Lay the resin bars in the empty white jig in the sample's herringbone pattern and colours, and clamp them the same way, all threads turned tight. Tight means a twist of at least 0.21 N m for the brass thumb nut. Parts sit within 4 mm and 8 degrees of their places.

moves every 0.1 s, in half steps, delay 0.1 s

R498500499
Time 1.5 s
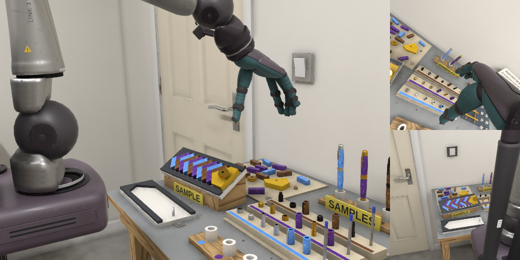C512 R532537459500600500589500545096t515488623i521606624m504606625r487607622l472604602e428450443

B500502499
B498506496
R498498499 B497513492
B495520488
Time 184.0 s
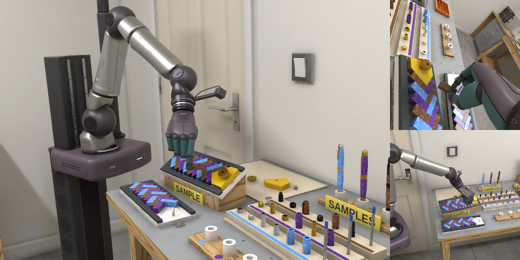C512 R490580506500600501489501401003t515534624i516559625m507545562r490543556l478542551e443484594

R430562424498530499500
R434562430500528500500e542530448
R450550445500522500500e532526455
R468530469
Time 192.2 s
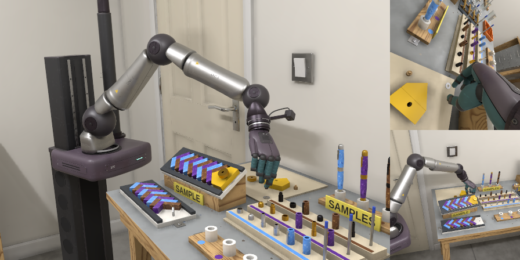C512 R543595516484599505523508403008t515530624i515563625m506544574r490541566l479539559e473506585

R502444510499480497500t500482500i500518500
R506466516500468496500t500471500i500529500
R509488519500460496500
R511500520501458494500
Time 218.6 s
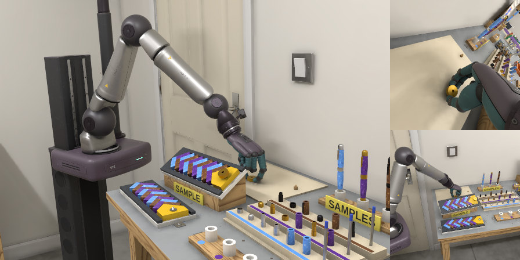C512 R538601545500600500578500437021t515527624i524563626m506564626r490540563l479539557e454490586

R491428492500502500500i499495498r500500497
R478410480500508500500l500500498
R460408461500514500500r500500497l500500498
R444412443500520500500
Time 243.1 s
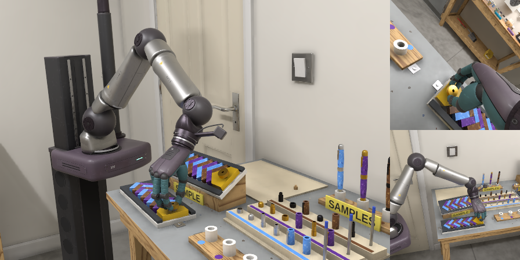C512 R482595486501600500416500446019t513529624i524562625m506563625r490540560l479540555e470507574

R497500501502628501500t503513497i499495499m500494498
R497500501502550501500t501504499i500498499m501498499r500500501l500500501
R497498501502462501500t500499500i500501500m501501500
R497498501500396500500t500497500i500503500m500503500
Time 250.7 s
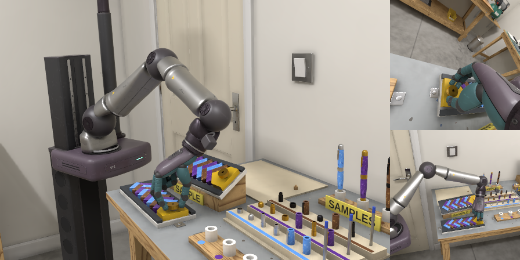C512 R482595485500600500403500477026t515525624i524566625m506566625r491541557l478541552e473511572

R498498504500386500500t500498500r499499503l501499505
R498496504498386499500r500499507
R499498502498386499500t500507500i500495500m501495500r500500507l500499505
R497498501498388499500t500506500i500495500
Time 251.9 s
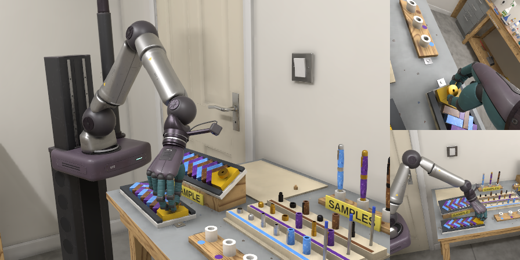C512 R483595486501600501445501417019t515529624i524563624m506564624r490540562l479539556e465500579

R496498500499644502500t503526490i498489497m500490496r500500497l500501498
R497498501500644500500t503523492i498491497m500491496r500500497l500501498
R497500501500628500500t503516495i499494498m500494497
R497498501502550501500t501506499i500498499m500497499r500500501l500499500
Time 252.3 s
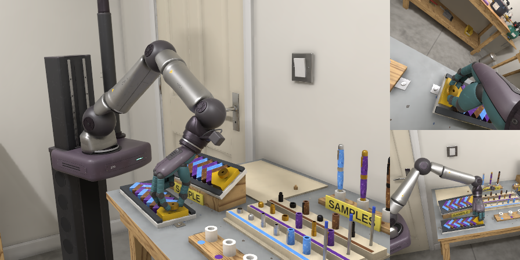C512 R483595486500600499401500485019t514529624i523563625m506564625r490540559l479540553e475517568

R496498500502460501500t500499500i500501500m500501500l500499501
R497496503502394501500t501497500i500503500m500502500
R497496503500368500500t500496500i500505500m500505500e456404577
R497498503500362500500t500495499i500505500m500505500r500500502l500500503
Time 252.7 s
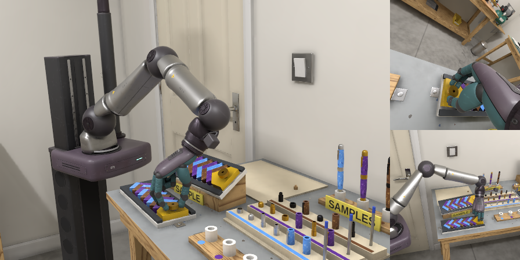C512 R482595485500600500403500475024t515526624i523565625m506566625r490540560l478539554e474513571

R497498501500360500500t500501500i500497501m500497501r500500506l501500506
R499500502500358500500t501501501i500497501m500496501
R501500503498366499500t501500500i500496500m500496500
R498498504498404499500t501506499i500497499m500497499
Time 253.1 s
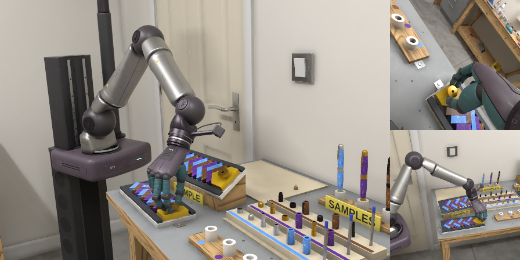C512 R482595485500600501461501408026t515524625i524565626m506566626r490540566l479539560e457495580

R499498502498458499500t501518496i499492498m500492497r500501498l500500498
R499498502498528499500t503530490i498486495m499487494r500500497
R500498500500586500500t504537484i497480492m499483492l500500497
R500498500500624500500t504530488i498484494m500487494r500500497e596564500
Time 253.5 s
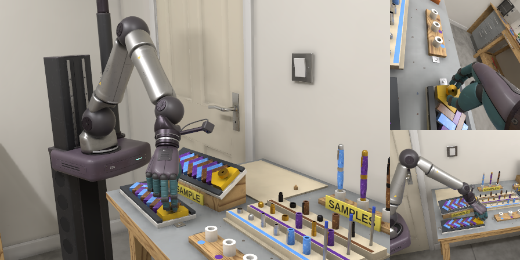C512 R482595486500600500479500402019t514529624i524564625m506562624r490540564l479539558e458495581

R500498500498640499500i498483494m500488495r500500497l501501497
R498498499497642501500t506526491i498486496m500490496r500500497
R498498499497644501500t507522493i497489497m499491497r500500497l500501498
R498498499500644500500t507518495i497491498m500493498r500500497l500500498
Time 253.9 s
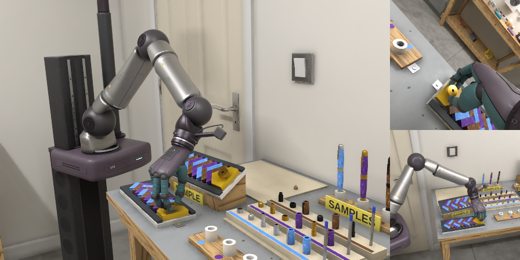C512 R482595486500600500416500446019t512529624i525562625m506562624r491540560l479540555e472509575

R498500499500636500500t507513497i498493498m500495499l500500498
R498500499502596501500t506510498i499494498m500497499r499501498l500501498
Rt505508499i499495499m500497499
Rt503506499i499496499m500498499r499502499l500501499
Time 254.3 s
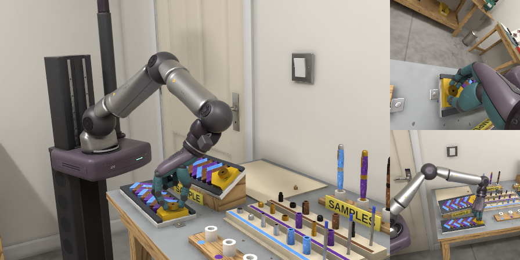C512 R482595486499600499401500513020t515528624i524563626m506564625r490541557l479541552e476522563

R497500501501506498500m500497499
hold
Rr500501501l500500501
R498500499500480500500t501503499i500498499m500499499
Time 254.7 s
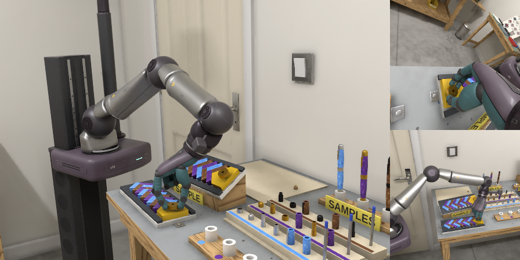C512 R482595486500600500401500517021t516527625i523563626m506564625r490542557l478542552e475522562

R498498499500446500500t500501500i500501500m501500500r500500499l500500499
R497498501500412500500t500498500i500502500m500502500r500499499l500500499
R497498501500394500500t500496500i500504500m500504500e479420574
R498498504500388500500t500494500i500507500m500506500r500499502l500500501
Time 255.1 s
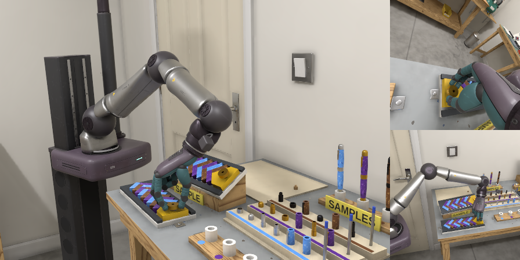C512 R482595485500600500401500484025t516525625i524565626m506566625r490542556l478542551e474514571

R499496502498388499500t499497500i500505500l501498505
R499496502498388499500m500502500r500499506l501499504
R499498502498388499500t500501500r500499504l501497504
R497498501499386502500t500507500i500494500m500495500r500500506l501499504
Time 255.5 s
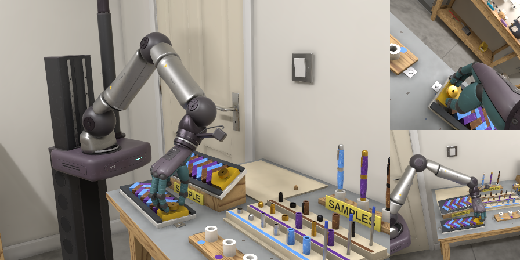C512 R482595486500600500432501427034t515522625i524571626m506571625r490540561l478540556e465500580

R497500501500386500500
R497500501498408499500t500506500i500494500m500495500
R497498501496444498500t500504499i500498499m500499499r500500501
R497498501498500499500t501513496i499495498m500496498r500500499l500500499
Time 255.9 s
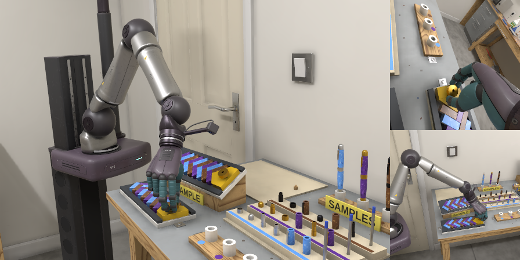C512 R482595486500600500486500401023t516527625i524565626m506565625r490540565l479539559e453492580

R498498499500562500500t501521493i499491497m500492497r500500497l500500497
R498498499500608500500t501524491i498489496m500490496l501500497e587554505
R496498498500634500500t502525491i498488496m500490496r500500497
R496498498498642499500t503526491i498487496m500489496r500500497l501501498
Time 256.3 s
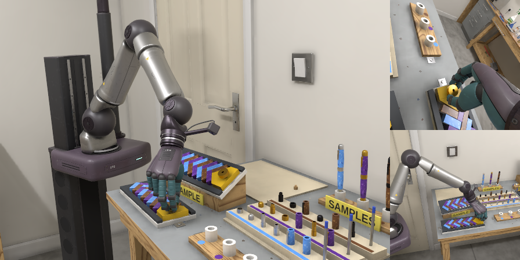C512 R483595486500600501454501411019t515529624i524563625m506564624r490540563l479539556e464499580

R496498500500644500500t503525491l500500498
R496498500499644502500t504524491i498490497m499490496r500500497l500500498
R497498501502644501500t504522493i498491498m499491497l500500498
R497498501502592501500t502511497i499496499m500495498r500500499l500500499
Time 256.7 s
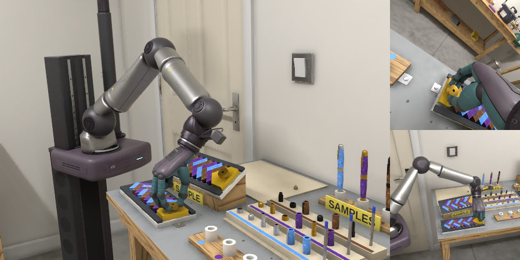C512 R483595486500600499403500475019t514529624i523563625m506564624r490540559l479539554e475516570

R496498500502504501500t500499500i500499500m501500500r500500501l500500501
R497496503500422500500t500498500i500502500m501502500
R497496503500378500500t500496500i500504500m500504500
R498496504500364500500t500496500i500506500m500505500r500500502l501500502e447402573
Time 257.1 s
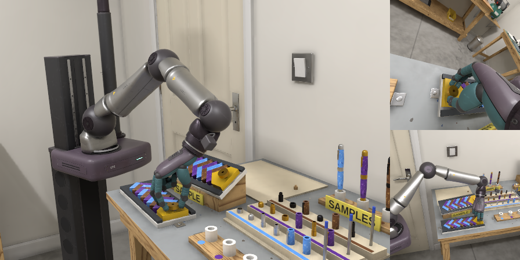C512 R482595485500600500403500476024t514526624i523565625m507566625r490540560l478539554e474511574

R497498501500360500500t500496500l501499502
R499500502500358500500t501506500i500496500m500496500r500500506l500500505
R499502502500358500500t501506500i500495500m500496500l500500504
R498500504498384499500t501506500i500495500m500496500
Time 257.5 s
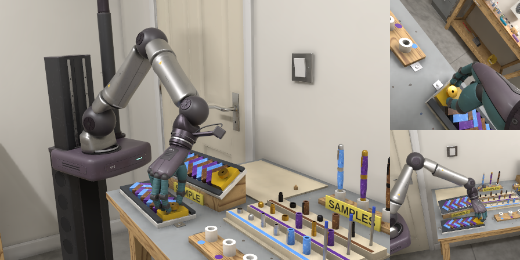C512 R482595485500600501452501412026t514525625i524566625m507567625r490540565l479539558e460496580

R497498501496428498500t500504499i500499500m499500500
R497496501498494499500t501515496i499493498m499495498r500500498l500500498
R500498500500560500500t502525491i498488496m499490496r500500497
R500498500500608500500t502528490i498486495m500489496r500500497l501500497
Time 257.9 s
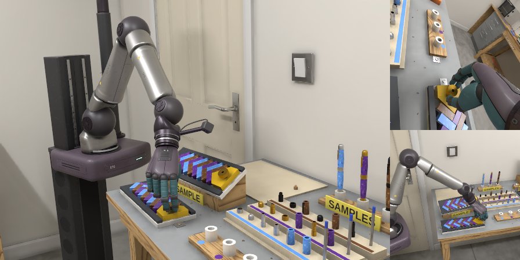C512 R482595486500600501485501401021t515528624i524565625m506564624r490540565l479539559e456494580

R498498499497632501500t503524492m500491497r500500497e597576492
R498498499497640501500t505526491i498486496m500491497r500500497l501501497
R498498499497642501500t506524492i498488496r500500497
R498498499500644500500t507522493i498489497m500493497r500500497l500500498
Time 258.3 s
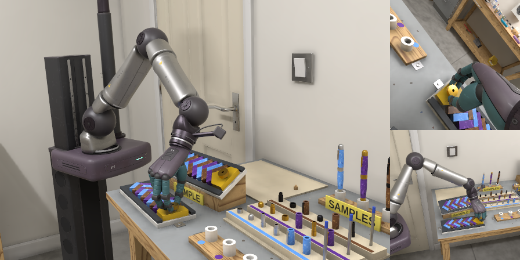C512 R482595486500600500422500438019t512529624i524563625m506563624r490540561l479540555e471507577

R498498499500644500500t507520494i499491497m500494498r500500497l500500498
R498498499502618501500t506518495m500495498l500500498
R498498499502572501500t506516495i499492497r499501498l500501498
Rt506515496i498492498m500495498
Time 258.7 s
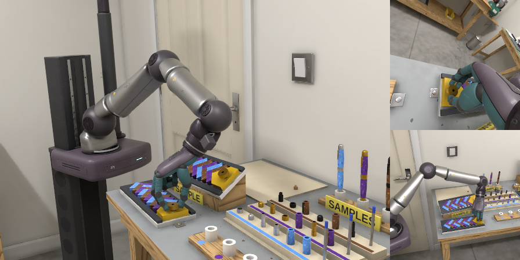C512 R483595486499600499400500509020t513529624i524564625m506564625r491540558l479540553e476522564

R496498500t506514496l500501499
Rt505515496i498490497m500494498r500501499l500501499
hold
R496498498501494498500t503512497i499493498m500496499
